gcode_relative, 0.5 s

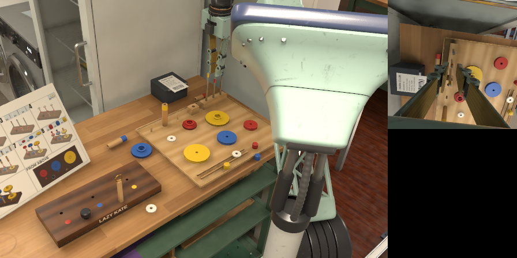R 818 -423 175, 0 0 -100, -100 -1 0, 22. Base. Camera -236 603 1012, 59 -52 -62, -64 -77 4

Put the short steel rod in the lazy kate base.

G91 G1 X0.6 Y0.6 Z-55.3
